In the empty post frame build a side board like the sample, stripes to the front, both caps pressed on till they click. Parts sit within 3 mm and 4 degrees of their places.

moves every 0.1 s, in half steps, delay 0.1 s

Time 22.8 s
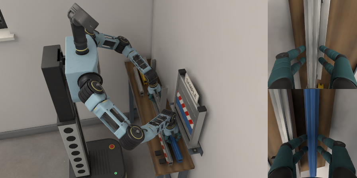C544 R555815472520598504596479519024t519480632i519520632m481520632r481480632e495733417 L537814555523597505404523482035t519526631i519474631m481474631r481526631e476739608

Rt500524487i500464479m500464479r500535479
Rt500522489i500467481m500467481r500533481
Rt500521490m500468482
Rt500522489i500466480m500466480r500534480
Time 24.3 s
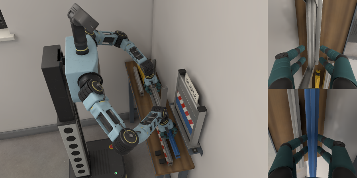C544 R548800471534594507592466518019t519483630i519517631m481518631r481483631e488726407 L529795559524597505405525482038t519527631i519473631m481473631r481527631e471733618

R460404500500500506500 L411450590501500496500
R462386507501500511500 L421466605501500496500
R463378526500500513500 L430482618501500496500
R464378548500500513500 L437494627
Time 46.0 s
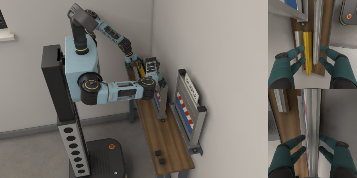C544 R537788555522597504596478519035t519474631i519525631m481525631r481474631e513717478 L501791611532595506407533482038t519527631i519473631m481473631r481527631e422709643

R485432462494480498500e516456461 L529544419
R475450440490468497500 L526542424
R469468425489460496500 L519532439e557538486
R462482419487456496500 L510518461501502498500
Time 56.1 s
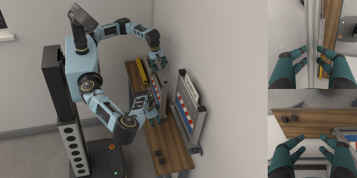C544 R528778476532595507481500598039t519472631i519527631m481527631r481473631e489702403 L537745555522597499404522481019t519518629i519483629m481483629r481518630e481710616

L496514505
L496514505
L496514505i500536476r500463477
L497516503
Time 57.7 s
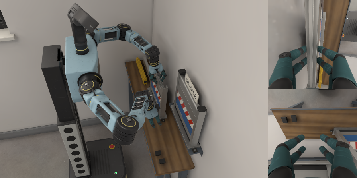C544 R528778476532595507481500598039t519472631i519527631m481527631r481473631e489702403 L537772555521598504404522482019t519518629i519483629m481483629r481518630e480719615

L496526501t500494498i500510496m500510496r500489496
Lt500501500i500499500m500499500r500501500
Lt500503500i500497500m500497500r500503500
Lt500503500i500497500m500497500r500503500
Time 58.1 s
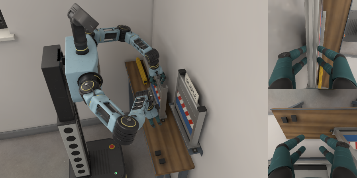C544 R528778476532595507481500598039t519472631i519527631m481527631r481473631e489702403 L537776555522598504404522482023t519520630i519481629m481481630r481520631e480721615

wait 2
Li500499500m500498500r500502500
Lt500502501i500497501m500497501r500502500
Lt500503501i500496501m500496501r500503500
hold
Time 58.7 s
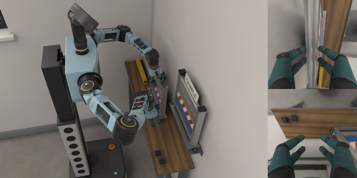C544 R528778476532595507481500598039t519472631i519527631m481527631r481473631e489702403 L537776555522598504404522482030t519523630i519477630m481477630r481524631e480722615

hold
hold
L497474501i500499501
L493450502t500497501i500502501m500502501r500497501
L470438509t500495499i500508498m500508498r500492498
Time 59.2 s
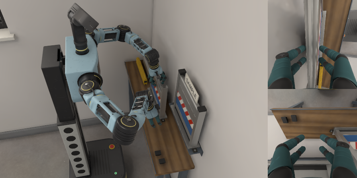C544 R528778476532595507481500598039t519472631i519527631m481527631r481473631e489702403 L537775555522598504404522482034t519525631i519475631m481475631r481526631e480721615

L440444517t500498500i500503500m500502500r500497500
L404468527t500494499i500510498m500510498r500491498e456484553
L382492537t500501501i500498501m500498501r500502501
L373512551
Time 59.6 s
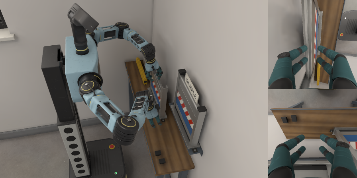C544 R528778476532595507481500598039t519472631i519527631m481527631r481473631e489702403 L527766558522597504404523482022t519520630i519482630m481482630r481519630e473718623

L377526565
L394538584501500504500
L416548602
L439556615
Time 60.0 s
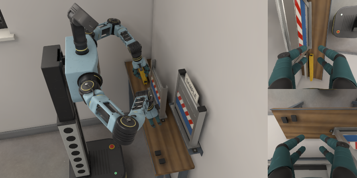C544 R528778476532595507481500598039t519472631i519527631m481527631r481473631e489702403 L508770569522597503404523482028t519522631i519478631m481478631r481522631e455717636

L456558622
L467560626
L475558626
L491558625
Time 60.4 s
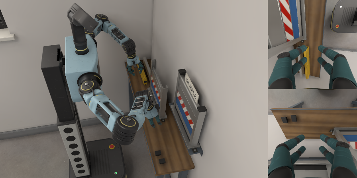C544 R528778476532595507481500598039t519472631i519527631m481527631r481473631e489702403 L501779587521598503404521482029t519522631i519478631m481478631r481523631e439715641

L509556620
L534552607
L555548592500500500500
L573542581
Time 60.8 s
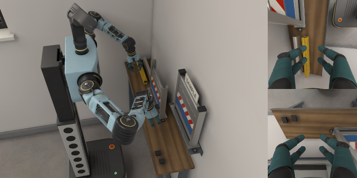C544 R528778476532595507481500598039t519472631i519527631m481527631r481473631e489702403 L502789607521598503404521482029t519522631i519478631m481478631r481523631e429712643

L584538572e559522491
L591534566
L589530559
L575526548
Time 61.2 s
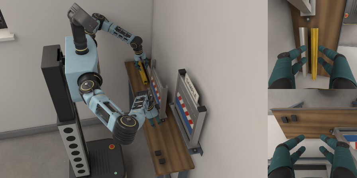C544 R528778477532595506481500598039t519472631i519527631m481527631r481473631e490702403 L516796620520598503404520482029t519522631i519478631m481478631r481523631e437715642

L558520537503500499500
L535510521
L519502508
hold
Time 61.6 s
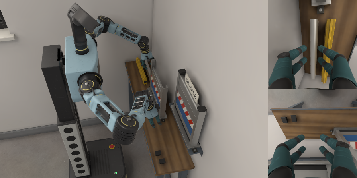C544 R528778477532595506481500598039t519472631i519527631m481527631r481473631e489701403 L526800628520598503404520482029t519522631i519478631m481478631r481523631e445719639

hold
hold
hold
hold
hold
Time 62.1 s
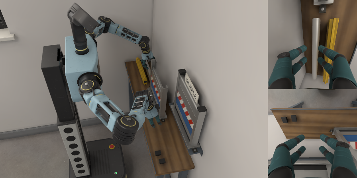C544 R528778476532595506481500598039t519472631i519527631m481527631r481473631e489701403 L527800628520598504404521482029t519522631i519478631m481478631r481523631e446719639

L499498497
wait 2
L498514512497500510500t500502500i500498500m500498500r500501500
L497528529497500518500
L495544542494500525500
L493550548496500528500r500501500
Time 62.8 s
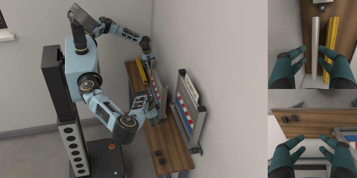C544 R528778476532595506481500598039t519472631i519527631m481527631r481473631e489701403 L527802630516599503403516482031t519524631i519476631m481476631r481523631e448720638

L493550542497500524500
L494546532497500516500
L493542521500500508500
L494536513501500504500
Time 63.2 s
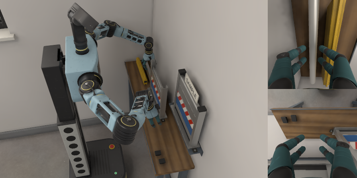C544 R528778477532595506481500598039t519472631i519527631m481527631r481473631e489701403 L527811637502600500402502482032t519524631i519476631m481476631r481524631e455724634

L496524507
hold
hold
Lt500494500i500505500m500505500r500495500
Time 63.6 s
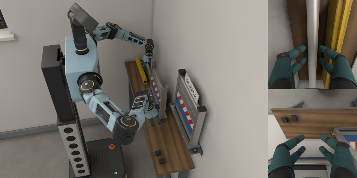C544 R528778476532595506481500598039t519472631i519527631m481527631r481473631e489701403 L526816639500600500402500482032t519524631i519476631m481476631r481524631e457727632

hold
Lt500494500i500505500m500505500r500495500
Lt500499500i500505500m500505500r500495500
Li500505500m500505500r500495500
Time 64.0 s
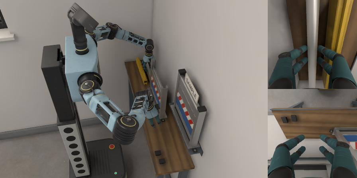C544 R528778476532595506481500598039t519472631i519527631m481527631r481473631e489701403 L526816639500600500402500482023t519519632i519481631m481481631r481519631e457727632

Lt500493497i500508497m500508497r500492497
Lt500482493i500523490m500523490r500477490
Lt500474487i500534480m500534480r500464479
L498498499i500535480m500535480
Li500534480m500534480
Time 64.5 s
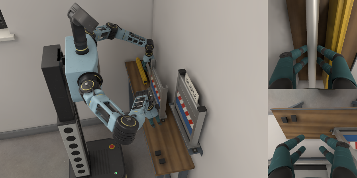C544 R528778477532595506481500598039t519472631i519527631m481527631r481473631e489702403 L526816639500600500402500482018t519517630i519482631m481482631r481517631e457727632

Lt500477489r500467481
hold
Li500535480
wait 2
L498474499
L498450499
L498420499
L495402496
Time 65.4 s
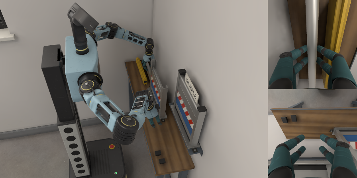C544 R528778477532595506481500598039t519472631i519527631m481527631r481473631e489702403 L526812639500600500402500482018t519517630i519482631m481482631r481517631e455724634

L486392485e473450527
L472392470e458452529
L452400452497500501500e443458528
L438408437e435462526
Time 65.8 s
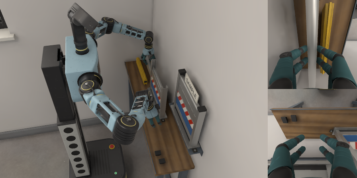C544 R528778477532595506481500598039t519472631i519527631m481527631r481473631e489702403 L523795636501600500402501482018t519517630i519482631m481482631r481517631e448716639

L431410426496500501500
L431412420
L441414413
L452416405
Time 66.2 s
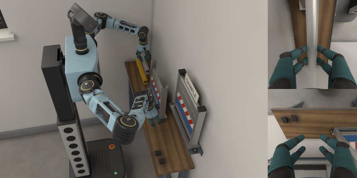C544 R528778477532595506481500598039t519472631i519527631m481527631r481473631e489702403 L514782626501600499402501482018t519517630i519482631m481482631r481517631e439712642

L469418396496500501500
L484420390
L501424387
L513428385
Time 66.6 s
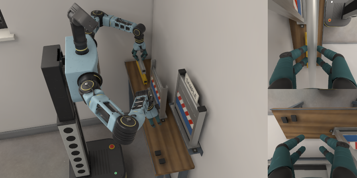C544 R528778477532595506481500598039t519472631i519527631m481527631r481473631e489702403 L508768610501600498402501482018t519517630i519482631m481482631r481517631e437709642

L519430384497498501500e587494477
L522432383e593490470
L524432384496500501500e592486466
L524432384
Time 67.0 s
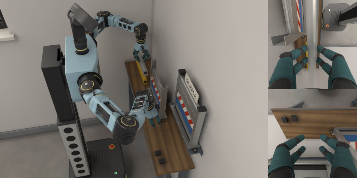C544 R528778477532595506481500598039t519472631i519527631m481527631r481473631e490702403 L511757591501600497402500481018t519517630i519482631m481482631r481517631e450708639

L525432384496500499500
L527434387
L534444397t500478490i500535479m500535479r500466480
L542456412498500499500
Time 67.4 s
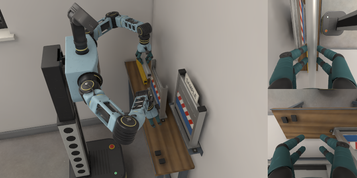C544 R528778476532595506481500598039t519472631i519527631m481527631r481473631e490701404 L516744569501600496402500481018t519517630i519482631m481482631r481517631e470705628

L552472432
L559486451
L566496468
L568504477
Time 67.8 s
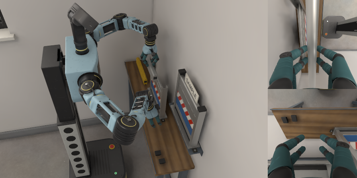C544 R528778476532595506481500598039t519472631i519527631m481527631r481473631e490701403 L525740558500600495402499481018t519517630i519482631m481482631r481517631e480703618

L564506484499500497500
L554506489e523496467
L533504494e512494481
hold
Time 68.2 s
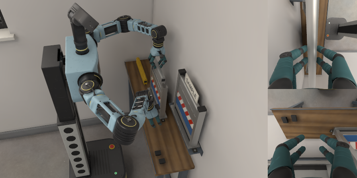C544 R528778476532595506481500598039t519472631i519527631m481527631r481473631e489701403 L535741555500600495402499481018t519517630i519482631m481482631r481517631e484703613

hold
R497498501
hold
hold
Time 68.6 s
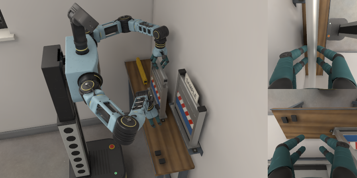C544 R528778476532595507481500598039t519472631i519527631m481527631r481473631e489701403 L537741554501600495402500481018t519517630i519482631m481482631r481517631e485703612

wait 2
L497498503
hold
L497498503
hold
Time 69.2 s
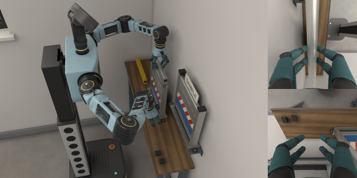C544 R528778476532595507481500598039t519472631i519527631m481527631r481473631e489701403 L537741555501600495402500481018t519517630i519482631m481482631r481517631e484703612

hold
L497506503501500498500
L497514503501500496500
L497520503
L497520501
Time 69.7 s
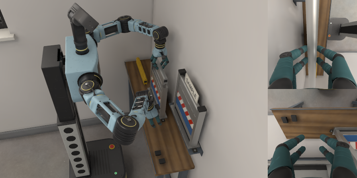C544 R528778476532595507481500598039t519472631i519527631m481527631r481473631e489701403 L537743555502600495402501481018t519517630i519482631m481482631r481517631e484703612

L497518501
L497516503
L496514505
L496512507t500479491i500535478
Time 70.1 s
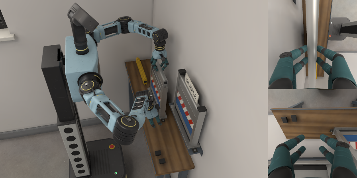C544 R528778476532595507481500598039t519472631i519527631m481527631r481473631e489701403 L537746555502600495402502481018t519517630i519482631m481482631r481517631e484705613

L496514507
L496516507502500501500
L496524505504500501500
L497530503506500500500
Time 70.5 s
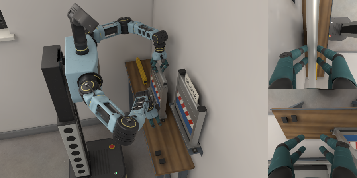C544 R528779476532595507481500598039t519472631i519527631m481527631r481473631e490701403 L537749555502600496402502482018t519517630i519482631m481483631r481517631e484706613

L497538501508500500500
L497542501
L497544503504500501500
L497544503
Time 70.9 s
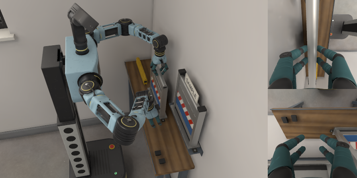C544 R528779476532595507481500598039t519472631i519527631m481527631r481473631e490701404 L537755555502600500402502482018t519517630i519483631m481483631r481517631e484708612

L497542503
L497538503t500484494i500528486m500527486r500473487
L496526505t500494498i500510496m500510496r500490496
Lt500501500i500499500m500499500r500501500
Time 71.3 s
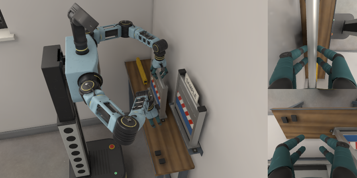C544 R528778476532595507481500598039t519472631i519527631m481527631r481473631e490701403 L537762555501600500402501481019t519517630i519482631m481483631r481517631e484711611

L496504505t500503500i500497500m500497500r500503500
Lt500505500i500496500m500495500r500505500
Lt500507500i500494500m500493500r500507500
Li500494500
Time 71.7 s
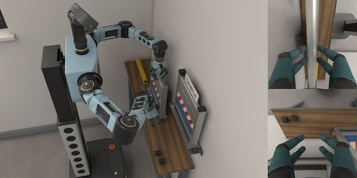C544 R528778476532595507481500598039t519472631i519527631m481527631r481473631e489701403 L537763555502600500402502482027t519522631i519478631m481478631r481521631e484712612

Li500496500m500497500
hold
hold
R500510485 L498474499
R504522466t500504500i500492499m500493499r500507499 L495450503500502500500t500501500i500499500m500498500r500501500e504470499
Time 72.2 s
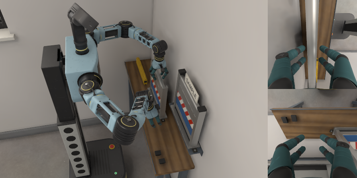C544 R528778476532595507481500598039t519472631i519527631m481527631r481473631e489701403 L537763555502600500402502482036t519526631i519474631m481474631r481526631e484712612

R510538442t500502500i500498500m500498500r500502500 L481436509503512499500e497468510
R513550424t500506499i500490498m500491498r500509498e444530466 L463440518505522497500r500501500e481470528
R515560410499500497500t500500501i500502501m500501501r500499501 L443462528508534496500
R515564404t500499501 L432486536508542494500
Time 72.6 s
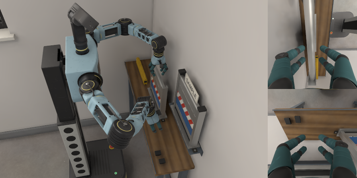C544 R530785467532595507481499598029t519477630i519521630m481522630r481478630e480706398 L534754557503600502401503489038t519527631i519473631m481472631r481527631e482707615

R518564403i500504501 L428502543510546495500
R518564403t500499500 L431510548509548497500
R516562407r500499500 L433514553511548497500
R516558415499500497500 L440516557511548497500
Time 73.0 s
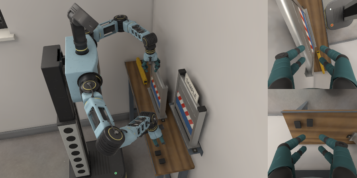C544 R533796450532594507480500598034t519475631i519525631m481525631r481475631e472708394 L523754564508600505401507516038t519527631i519473631m481472631r481527631e474707625

R511546430 L447518563510548495500
R507532450 L453520571510548495500
R503516471 L457524577509548497500
R500506487 L462526582511548497500
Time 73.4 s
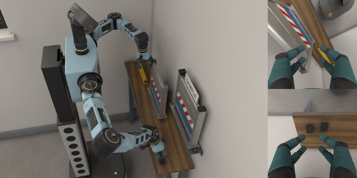C544 R535804439533594507480500598034t519475631i519525631m481525631r481475631e470709393 L515757574514599508410509543038t519527631i519473631m481472631r481527631e462708634

L466526584512548495500
L466526584510548495500
L468526584510546495500
L468526584510546495500
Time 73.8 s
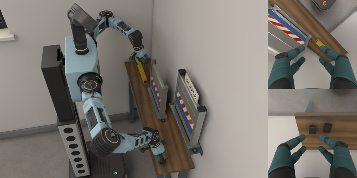C544 R536805438533594506480500598034t519475631i519525631m481525631r481475631e470709393 L510761587518598510423508564038t519527631i519473631m481472631r481527631e450708639

L468528584512546495500
L467530586512548495500
L468536589510548495500
L470540591510548495500
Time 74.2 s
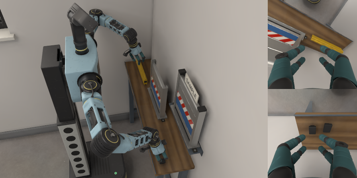C544 R535805438533594506480501598034t519475631i519525631m481525631r481475631e470709393 L505766601524597509443506582038t519527631i519473631m481472631r481527631e432707643

L471546594510546495500
L473550592510544495500
L480546579510538495500
L483538562508530496500
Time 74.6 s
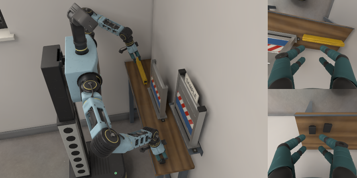C544 R535805438533594506480501598034t519475631i519525631m481525631r481475631e470709393 L501773616529595507468503595038t519527631i519473631m481472631r481527631e417704643

L489522536505518497500
L494510519
hold
hold
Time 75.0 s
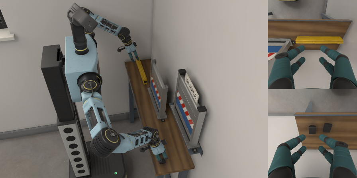C544 R536805438533594506480501598034t519475631i519525631m481525631r481475631e470709394 L499778624532595506481500598038t519527631i519473631m481472631r481527631e412703642

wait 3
L499498497
hold
hold
L499500497
hold
hold
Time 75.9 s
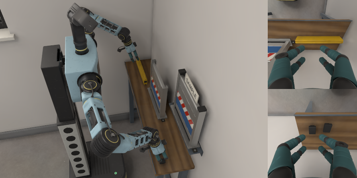C544 R536805438533594506480501598034t519475631i519525631m481525631r481475631e470709394 L499778624532595506481500598038t519527631i519473631m481472631r481527631e412703642

hold
R510520503
R520540504503500499500
R525556506
R522558505e545520522
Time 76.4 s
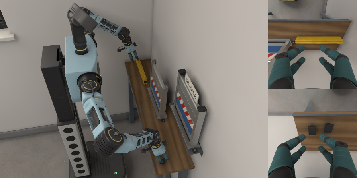C544 R538809439534594507480500598034t519475631i519525631m481525631r481475631e473709395 L499778624532595506481500598038t519527631i519473631m481472631r481527631e412703642

R513552504e534522519
R506544502
R499528502
hold
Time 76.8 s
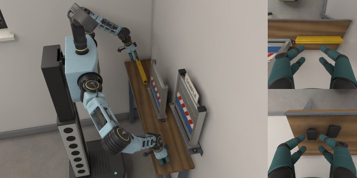C544 R540817439534594507480500598034t519475631i519525631m481525631r481475631e480712398 L499778624532595506481500598038t519527631i519473631m481472631r481527631e412703642

R498504499
Rt500506500i500494500m500495500r500505500
hold
Rt500506500i500494500m500495500r500505500
